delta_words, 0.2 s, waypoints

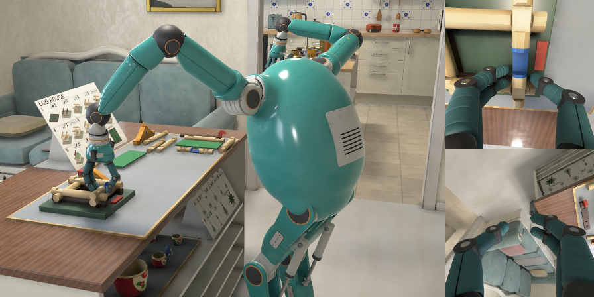R 232 384 2332, -12 95 27, -69 12 -72, 32, tips 0 -25 145, 12 24 147, -12 24 147. L -378 589 1473, -4 100 4, 95 5 -31, 31, tips 0 24 145, 12 -24 147, -12 -25 146. Base. Camera 669, 0 30 95, 100 1 0

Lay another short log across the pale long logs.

R near 1 close 1t500500500i500500500m500500500 L up 35 close 1t500500500i500500500m500501501 B500500500
